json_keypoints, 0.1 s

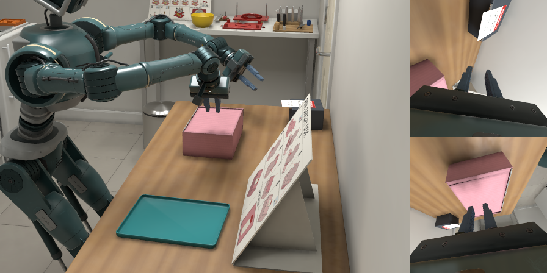R 541 -91 155, 2 54 -84, -100 2 -1, 20. L 654 190 155, 73 -50 -46, 55 4 83, 30. Base. Camera 762 -1705 723, -14 92 -38, 99 15 0
{"right": {"points": [538.3, -156.2, 255.8, 561.1, -91.3, 155.4, 520.9, -90.4, 155.0]}, "left": {"points": [565.5, 250.1, 210.1, 667.3, 191.2, 175.7, 639.8, 189.4, 133.9]}, "base": [0.0, 0.0, 0.000]}

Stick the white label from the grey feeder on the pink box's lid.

{"right": {"points": [538.3, -156.7, 255.5, 561.0, -91.8, 155.1, 520.8, -90.9, 154.7]}, "left": {"points": [590.1, 263.9, 192.9, 697.4, 208.9, 170.7, 675.6, 207.3, 125.7]}, "base": [0.2, -0.1, 0.000]}
